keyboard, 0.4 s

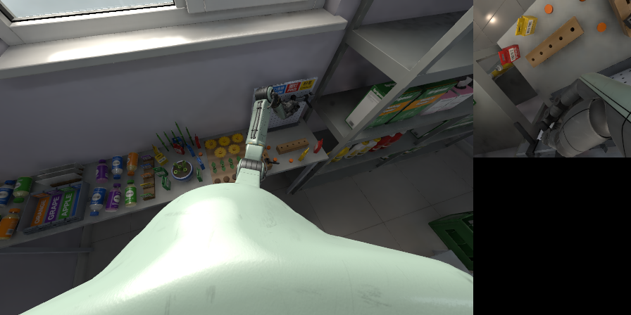R 320 597 671, 84 8 54, -4 100 -9, 0, tips 19 46 148, 31 64 150, 7 64 150, -13 52 68. Base. Camera 1679, 0 87 50, 100 0 0

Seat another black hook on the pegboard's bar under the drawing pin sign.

> f14 i4 j1
